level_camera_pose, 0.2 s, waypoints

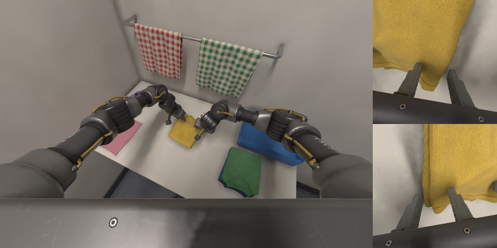R 93 713 443, -8 93 36, -93 -20 32, 44. L -34 713 522, 31 93 17, -83 18 53, 44. Base. Head 0 56. Camera 758, 0 83 56, 100 0 0
R523678361492593536407480532044 L492678381531593517417518553044 B500500500 E500500

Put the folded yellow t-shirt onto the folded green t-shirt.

R523681361491593536407479531044 L492681381532593517418518553044 E497500
